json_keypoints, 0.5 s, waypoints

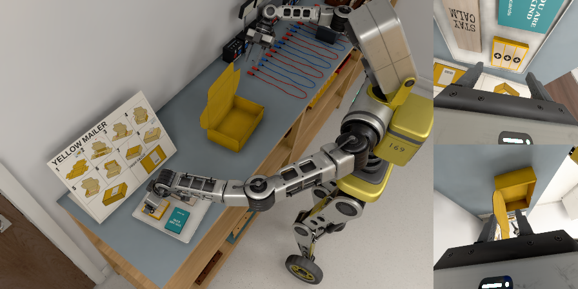R 568 -138 215, -1 66 -75, -100 -2 0, 40. L 569 557 74, 38 4 -93, -9 100 0, 92. Base. Camera 70 925 1184, 32 -50 -80, -85 -53 0
{"right": {"points": [569.4, -217.4, 304.8, 598.1, -137.4, 214.8, 537.7, -138.8, 214.7]}, "left": {"points": [523.9, 552.4, 185.4, 563.8, 612.8, 74.4, 574.1, 500.9, 74.1]}, "base": [0.0, 0.0, 0.000]}

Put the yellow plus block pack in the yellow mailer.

{"right": {"points": [569.5, -217.2, 304.0, 598.1, -137.3, 213.9, 537.6, -138.7, 213.8]}, "left": {"points": [522.7, 551.8, 132.4, 562.6, 612.0, 21.4, 572.9, 500.2, 21.2]}, "base": [0.1, 0.0, 0.000]}
